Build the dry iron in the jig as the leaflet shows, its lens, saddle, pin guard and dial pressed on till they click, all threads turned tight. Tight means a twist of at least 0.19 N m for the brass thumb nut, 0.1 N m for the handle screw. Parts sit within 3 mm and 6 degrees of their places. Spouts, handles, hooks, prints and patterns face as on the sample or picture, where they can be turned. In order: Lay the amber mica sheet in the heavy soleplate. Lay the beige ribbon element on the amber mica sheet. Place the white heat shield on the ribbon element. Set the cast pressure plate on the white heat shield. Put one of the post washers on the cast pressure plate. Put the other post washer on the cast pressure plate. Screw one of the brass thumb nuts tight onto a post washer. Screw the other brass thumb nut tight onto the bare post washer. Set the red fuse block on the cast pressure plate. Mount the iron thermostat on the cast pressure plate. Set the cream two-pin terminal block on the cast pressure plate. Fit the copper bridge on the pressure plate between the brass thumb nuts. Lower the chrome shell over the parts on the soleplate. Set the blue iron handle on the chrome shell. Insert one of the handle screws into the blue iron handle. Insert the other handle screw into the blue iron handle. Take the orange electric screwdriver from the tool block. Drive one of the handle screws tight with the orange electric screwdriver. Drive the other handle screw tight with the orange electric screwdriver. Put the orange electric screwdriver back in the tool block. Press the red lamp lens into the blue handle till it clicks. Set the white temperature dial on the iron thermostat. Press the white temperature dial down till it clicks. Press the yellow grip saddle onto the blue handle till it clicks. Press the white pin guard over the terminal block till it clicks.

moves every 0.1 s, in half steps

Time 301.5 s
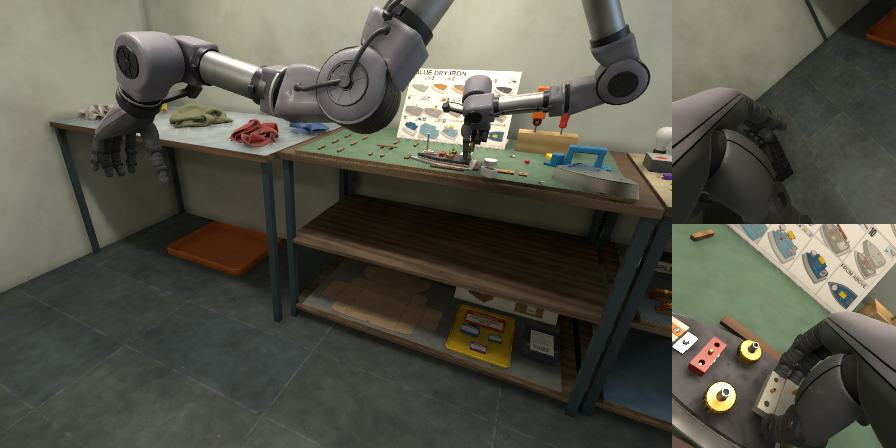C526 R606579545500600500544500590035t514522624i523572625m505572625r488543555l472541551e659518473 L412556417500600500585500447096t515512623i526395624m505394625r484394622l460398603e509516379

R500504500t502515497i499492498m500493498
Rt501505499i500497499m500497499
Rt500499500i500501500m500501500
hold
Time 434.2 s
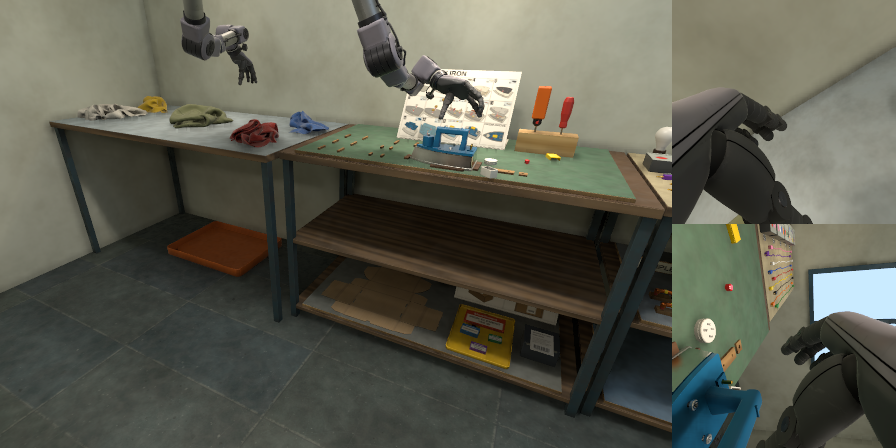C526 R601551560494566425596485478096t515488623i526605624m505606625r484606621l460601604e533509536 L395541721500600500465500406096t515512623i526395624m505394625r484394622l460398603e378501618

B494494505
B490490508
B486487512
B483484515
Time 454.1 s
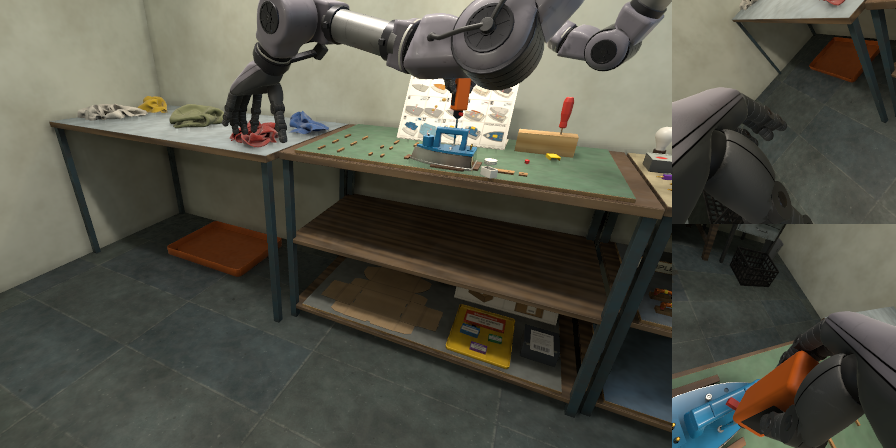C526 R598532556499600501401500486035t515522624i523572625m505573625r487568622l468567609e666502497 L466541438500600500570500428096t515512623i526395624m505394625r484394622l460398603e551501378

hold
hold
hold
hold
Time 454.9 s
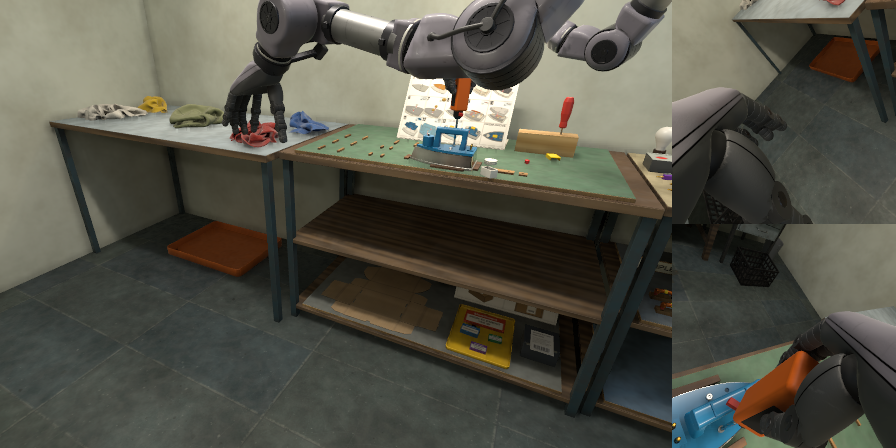C526 R598532556500600501401500486035t515522624i523572625m505573625r487568622l468567609e666502497 L466541438500600500570500428096t515512623i526395624m505394625r484394622l460398603e551501378

hold
hold
hold
hold
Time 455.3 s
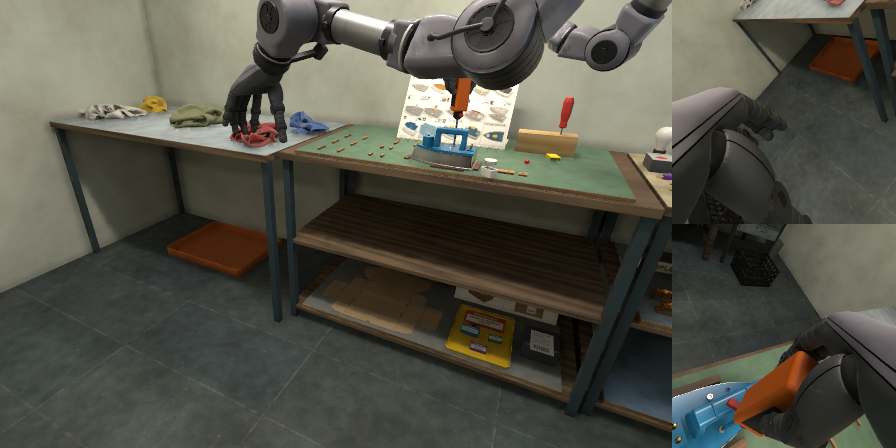C526 R598532556500600501401500486035t515522624i523572625m505573625r487568622l468567609e666502497 L466541438500600500570500428096t515512623i526395624m505394625r484394622l460398603e551501378

hold
hold
hold
hold
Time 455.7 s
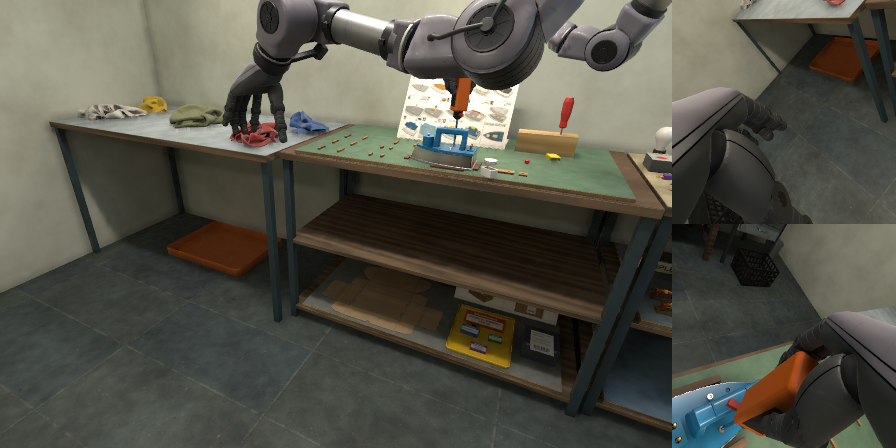C526 R598532556500600501401500486035t514522624i523572625m505573625r487569622l468567609e666502497 L466541438500600500570500428096t515512623i526395624m505394625r484394622l460398603e551501378

hold
hold
R501508498t511543481m500484495r500495498
Rt514543482i498478493r499495498
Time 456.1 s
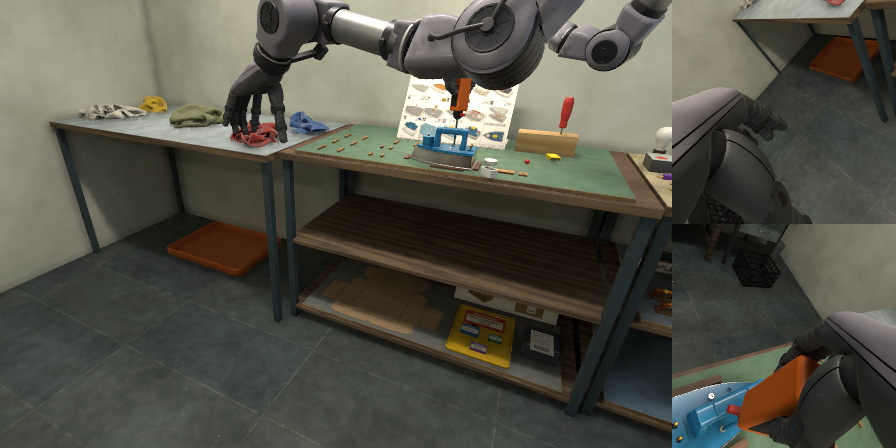C526 R598533556500600501401500485035t506521623i522569624m505574625r487569621l468567609e666502497 L466541438500600500570500428096t515512623i526395624m505394625r484394622l460398603e551501378

Rt517541484i499481495m500485496r499495499
R498506499500504500500t519540485i499484496r499497499
Rt520538486i499485496m500486496r499497499
Rt520536488i499486496m500487496r499497499
R501508498t520534489i499487497r499498500
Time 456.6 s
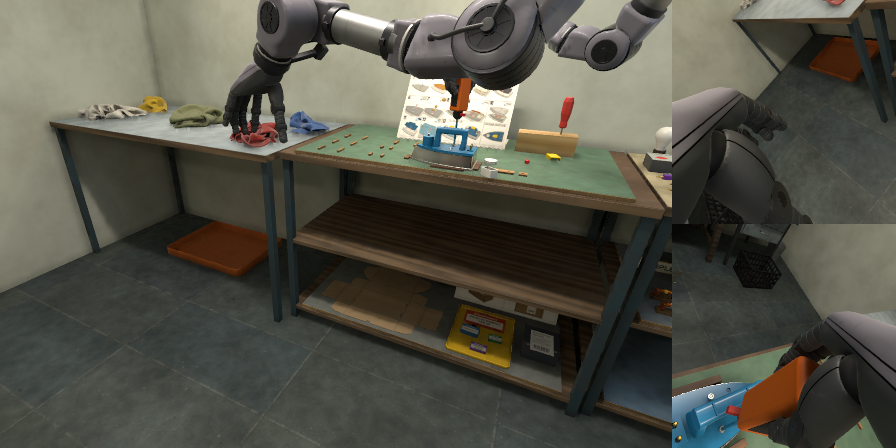C526 R598533556499600501401499484036t507521624i522569625m505574625r487569621l468567609e666502498 L466541438500600500570500428096t515512623i526395624m505394625r484394622l460398603e551501378

Rt521533490i499488497m500488497r499498500
Rr499498500
Rt521533490r499498499
Rt521541484i499484495m500486496r499497499
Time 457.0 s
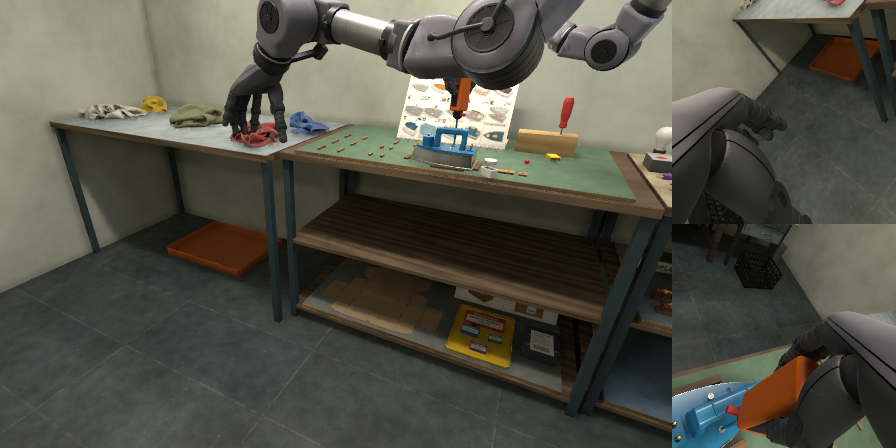C526 R598532556499600501401499483036t509520624i522569625m505574625r487569621l468567609e666502498 L466541438500600500570500428096t515512623i526395624m505394625r484394622l460398603e551501378

R501506496500496500500t521545481i499481494m500485495r499497499
R501506496498488499500t520547479i498479494m500484495r499497499
R501504498498484499500t520549476i498477492m500483494r499497499
R501502496498482499500t518549476i498476492r499497499
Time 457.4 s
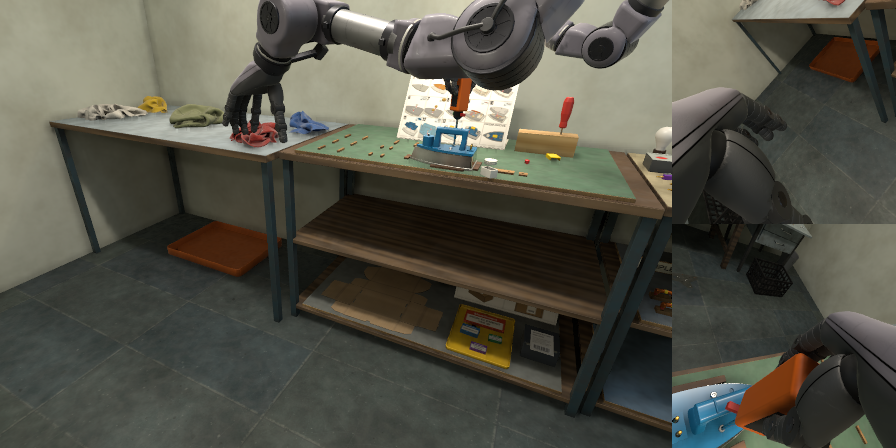C526 R598532556499600501403500475036t512521624i523571625m505574625r487567621l468567609e665500500 L466541438500600500570500428096t515512623i526395624m505394625r484394622l460398603e551501378

R501498498500486500500r498498500
R502494499498494501500t515547478r498499500
R502492501498500501500t513544480i498475492m500484495r498500500
R499492502t512541483i498477493m500486496r498500500
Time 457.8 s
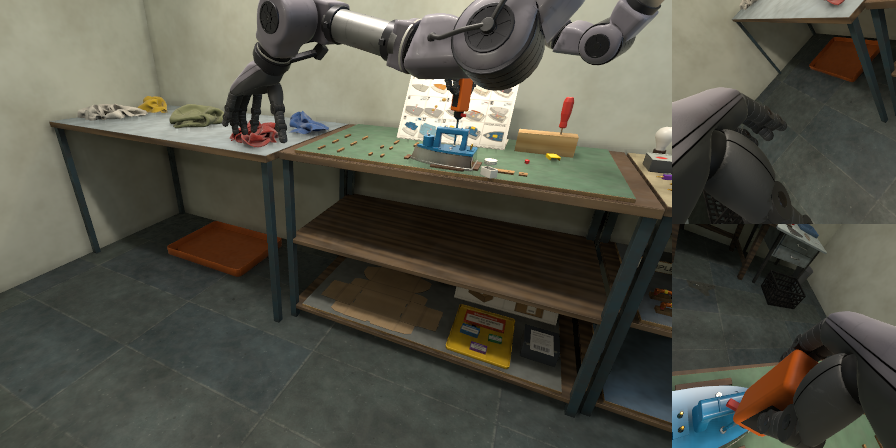C526 R599532556499600499407499464036t518522624i523572626m505573625r488566621l468567609e664498502 L466541438500600500570500428096t515512623i526395624m505394625r484394622l460398603e551501378

R499490504t511537486i498479494r498500500
Rt511533488i499481495m500488496r498501501
R499488504t510530489i499482495r498501501
Rt510528491i499483496m500489497r498501501
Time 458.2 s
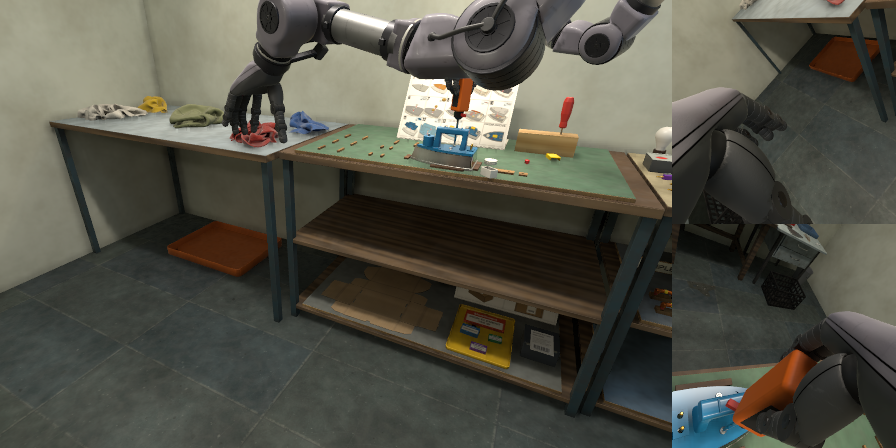C526 R599532556499600499407499465036t519522624i523573626m505574626r487567621l468567609e664498502 L466541438500600500570500428096t515512623i526395624m505394625r484394622l460398603e551501378

R499486504t509527492r498500500
Rt508533488i499480494m500488496r498499500
Rt507536486i498478493m500487495r498498500
R499486502t507538486i498475493m500484495r498499500l500499500
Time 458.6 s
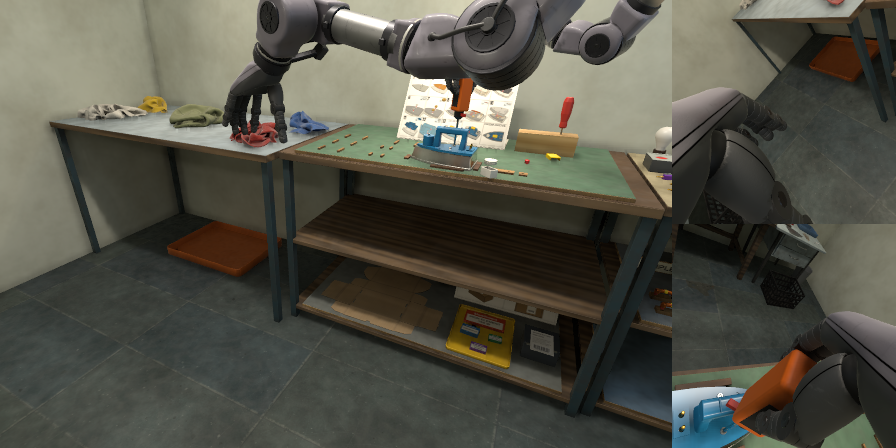C526 R599532556499600499406499465036t520522625i523573626m505573626r488566621l468567609e664498502 L466541438500600500570500428096t515512623i526395624m505394625r484394622l460398603e551501378

Rt507541483i498474492m500483494r499498500l501496500
Rt501541483m500484495r500495499
Rt500539485i498476493m500485496
Rt500534488i498479494m500487496
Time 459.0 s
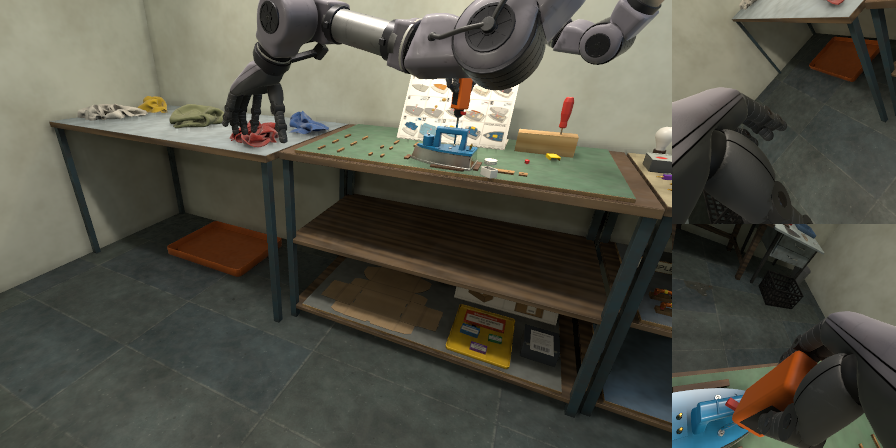C526 R599531556498600500406498466036t517522625i523573626m505573626r488565621l468564609e664498502 L466541438500600500570500428096t515512623i526395624m505394625r484394622l460398603e551501378

Rt501530490i498481495m500488496r500497499
Rt502526493i499483496m500489497
R501504498t502524493i499484496r500498499
R501504498t502525493
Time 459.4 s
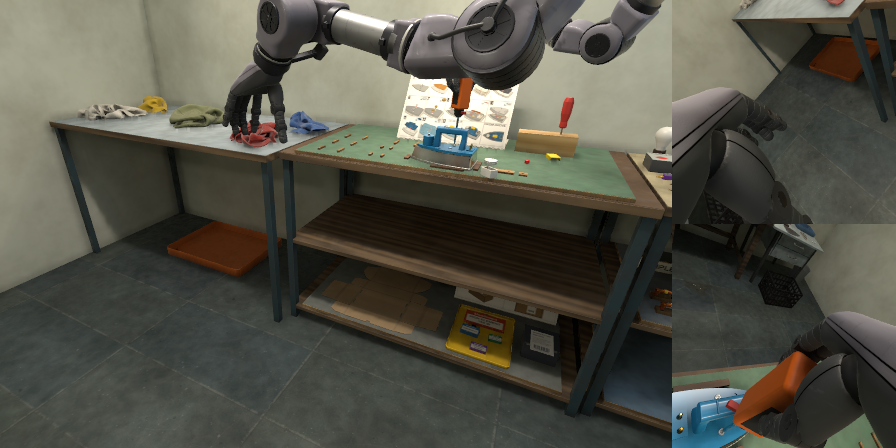C526 R599530556499600499406498466036t516521625i523572626m505573626r488565621l468563609e664498502 L466541438500600500570500428096t515512623i526395624m505394625r484394622l460398603e551501378

Rt502526493
Rt503532490i498481495m500488496
R500498500t504538487i498478494m500486496r500497499
Rt504538486
hold
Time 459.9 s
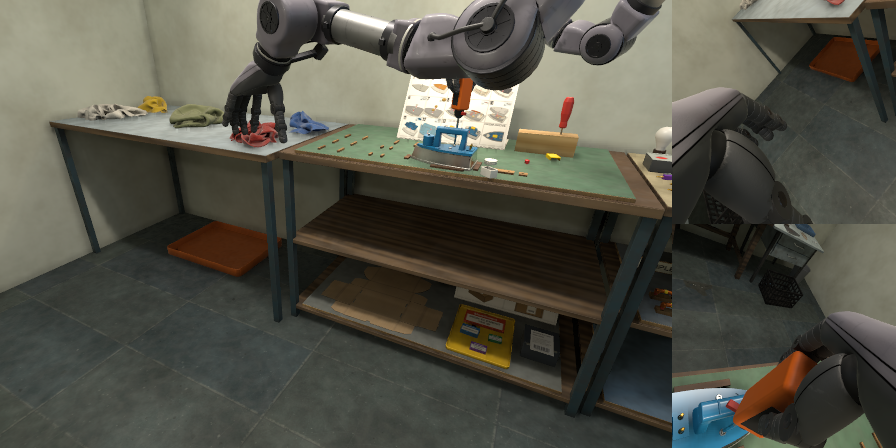C526 R599531556499600499406498466036t516522625i523572626m505573626r488565621l468563609e664499502 L466541438500600500570500428096t515512623i526395624m505394625r484394622l460398603e551501378

R500486500t504536487
R500468500t504535488i498479494m500487496
R499442502t504534489i498480495r500498500
R499420502t504532490i498481495m500488496
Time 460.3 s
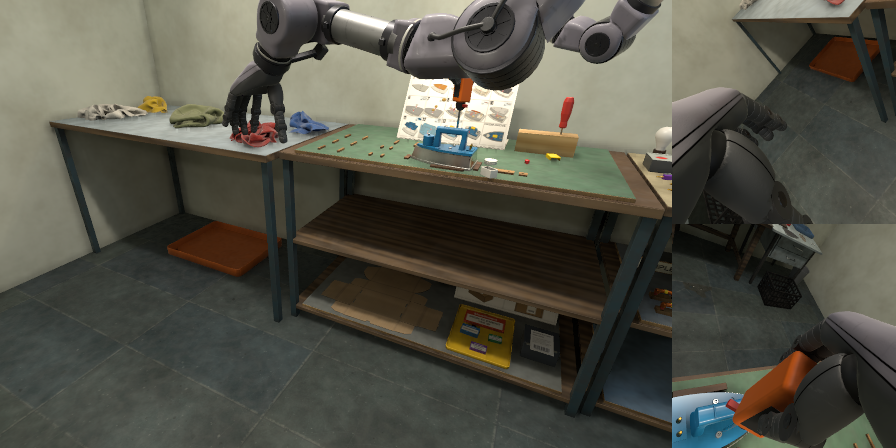C526 R599523556499600500406499466036t517521625i523572626m505573626r488565621l468563609e664498503 L466541438500600500570500428096t515512623i526395624m505394625r484394622l460398603e551501378

R493412490498508499500t503530490i498482495
R482418470498518499500t503528492i498483496m500489497
R473460450500524500500
R467512442500526500500t503529491i498482495
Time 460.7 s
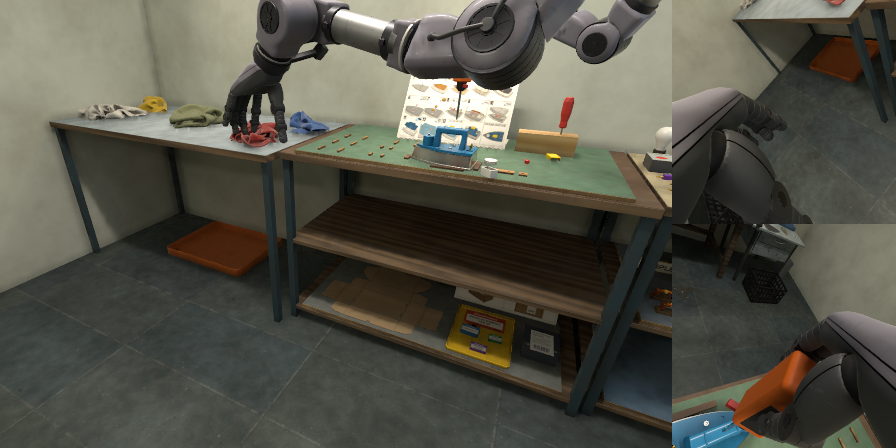C526 R595511549499600500402499479036t518521625i523572626m505573626r488564621l468563609e662498502 L466541438500600500570500428096t515512623i526395624m505394625r484394622l460398603e551501378

R476554455499520498500
R487568480501512498500
R499564498500504500500t502531490i498481495m500488496r500498499
R501550502t502532489r500497499
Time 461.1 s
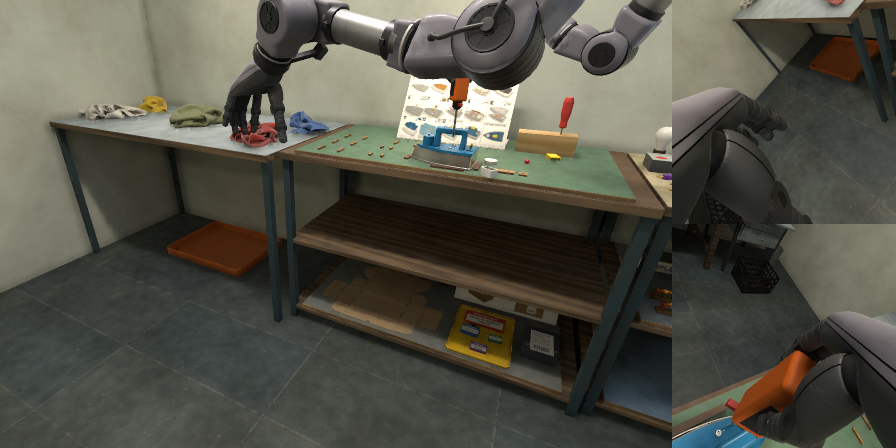C526 R592523545499600499401499487036t518521625i523572626m505573626r488564621l468563609e660504491 L466541438500600500570500428096t515512623i526395624m505394625r484394622l460398603e551501378

R499536502
R498520499r500498500
R500508500
hold
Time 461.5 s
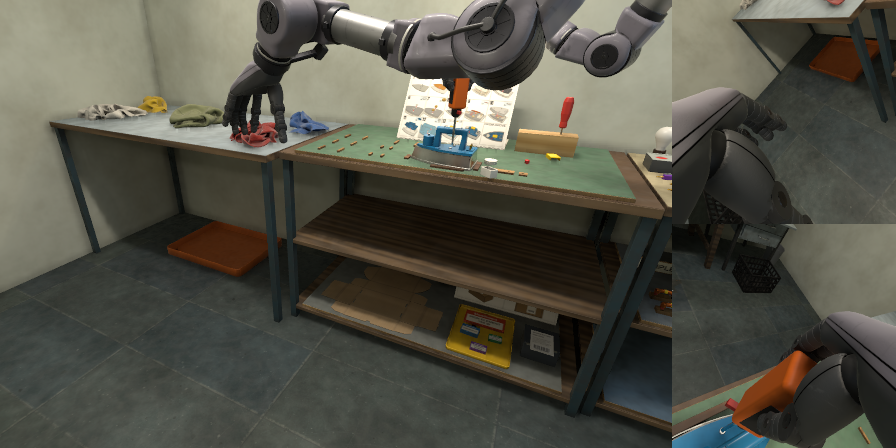C526 R592528545499600499401499486036t518521625i523572626m505573626r488564622l468563609e661505490 L466541438500600500570500428096t515512623i526395624m505394625r484394622l460398603e551501378

R499500502
hold
R500498500
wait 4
R499494504
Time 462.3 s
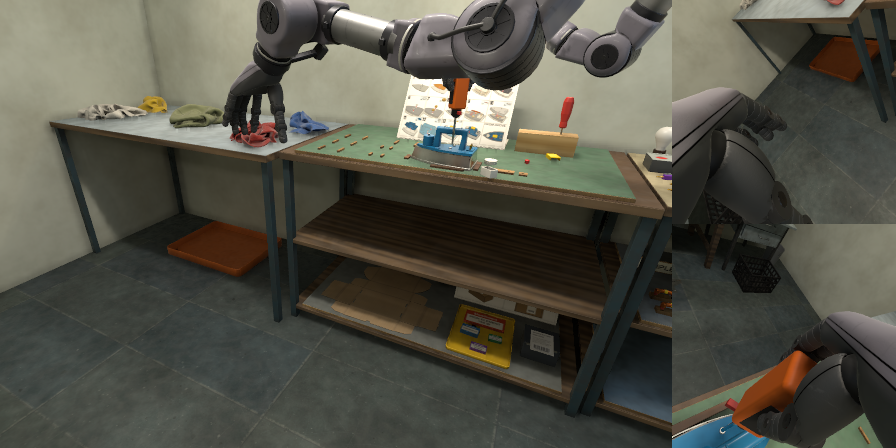C526 R592529545499600499401499486036t518521625i523572626m505573626r488564622l468563609e661505490 L466541438500600500570500428096t515512623i526395624m505394625r484394622l460398603e551501378

R497492503
hold
hold
hold
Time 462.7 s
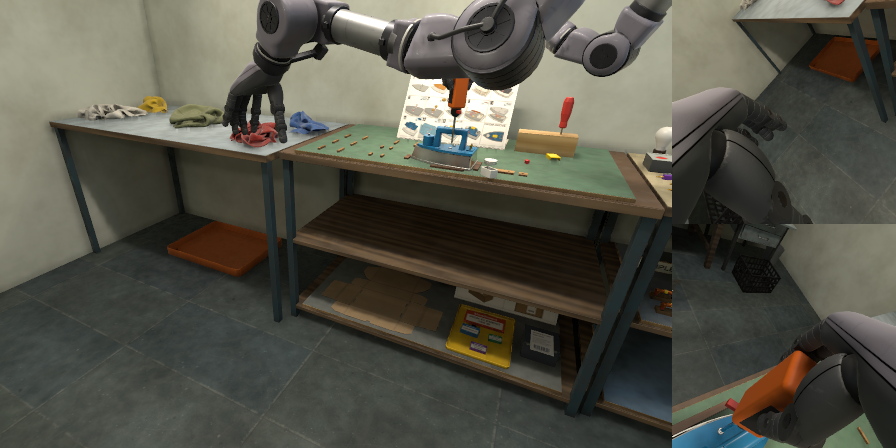C526 R592528545499600499401499486036t518521625i523572626m505573626r488564622l468563609e661505490 L466541438500600500570500428096t515512623i526395624m505394625r484394622l460398603e551501378

R499502502
R497506503
R498510501
R498508501
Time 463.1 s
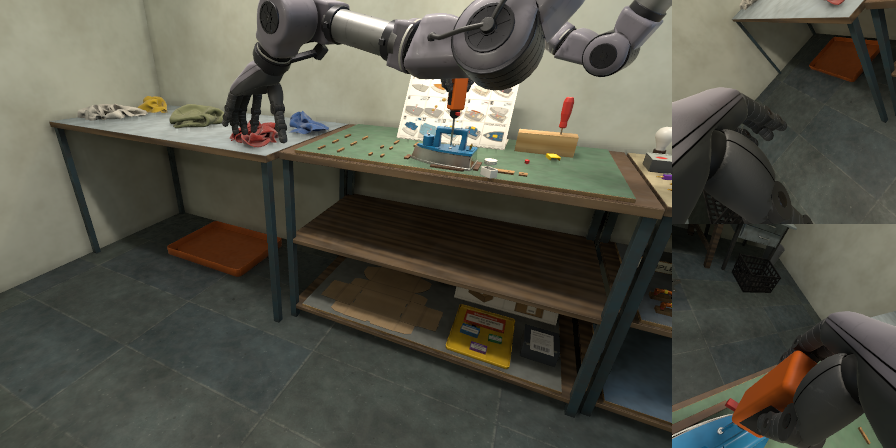C526 R592530545499600499401499486036t518521625i523572626m505573626r488564622l468563609e660505490 L466541438500600500570500428096t515512623i526395624m505394625r484394622l460398603e551501378

R500508500
R500508500
R500508500
R500508500
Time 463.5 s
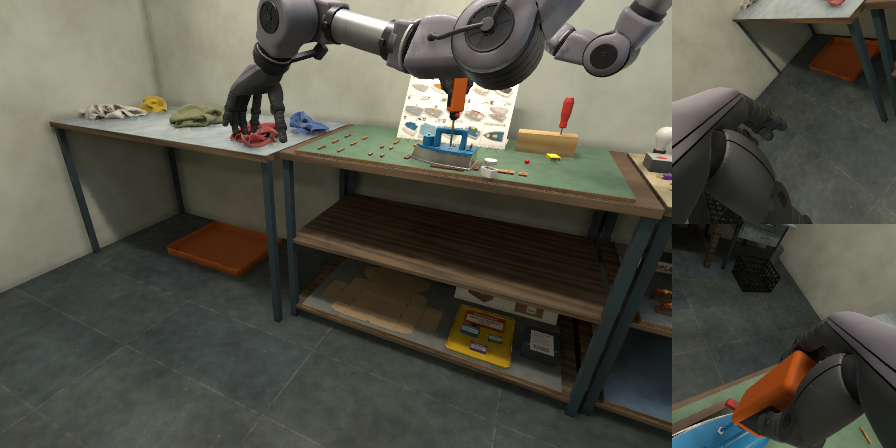C526 R592531546499600499401499486036t518522625i523572626m505573626r488564622l468563609e661505490 L466541438500600500570500428096t515512623i526395624m505394625r484394622l460398603e551501378

R502510499
R502512499t503534489i498479494m500487496r500497499
R502514499
R503516497t503535488
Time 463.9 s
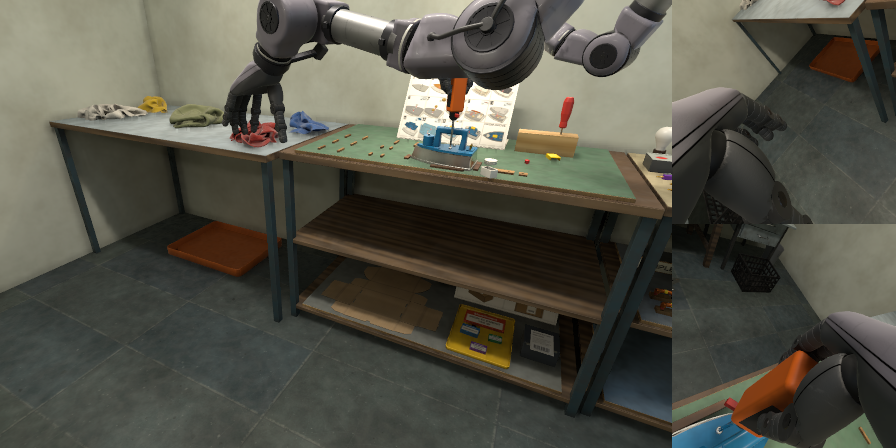C526 R591531546499600500401499486036t518521625i523572626m505572626r488564621l468563609e660505490 L466541438500600500570500428096t515512623i526395624m505394625r484394622l460398603e551501378

hold
R504516495
hold
hold
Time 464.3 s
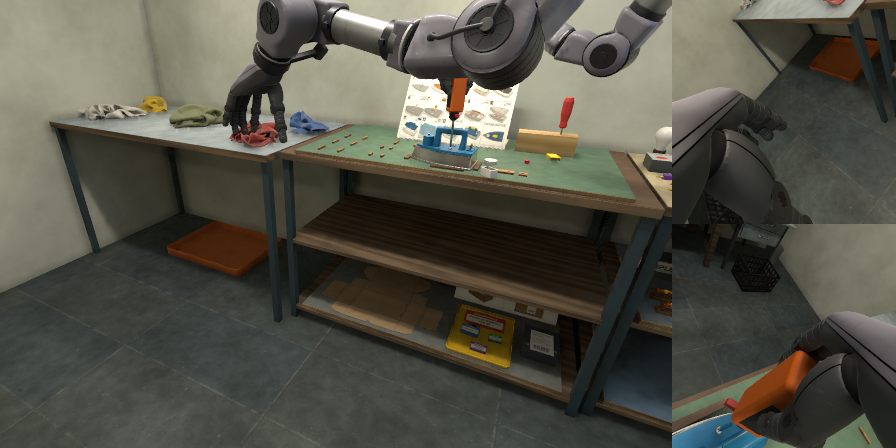C526 R591531546499600500401499486036t518522625i523572626m505572626r488564621l468563609e660505489 L466541438500600500570500428096t515512623i526395624m505394625r484394622l460398603e551501378

hold
hold
hold
hold
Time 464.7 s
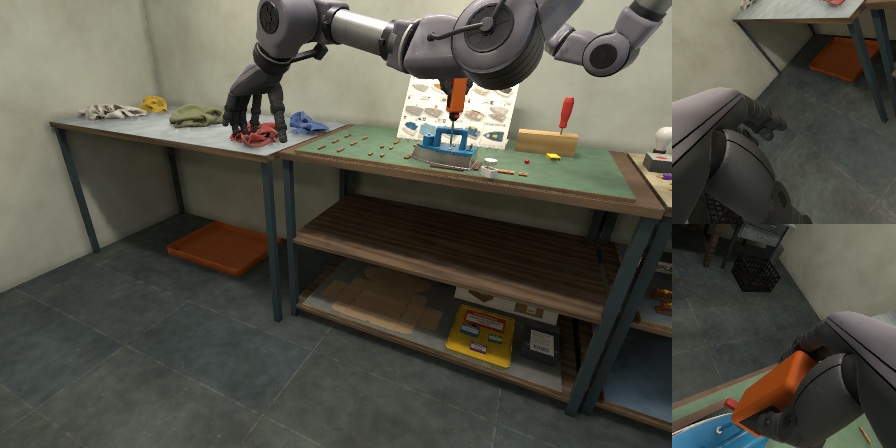C526 R591531546499600500401499486036t518522625i523572626m505572626r488564621l468563609e660505489 L466541438500600500570500428096t515512623i526395624m505394625r484394622l460398603e551501378

hold
hold
hold
hold
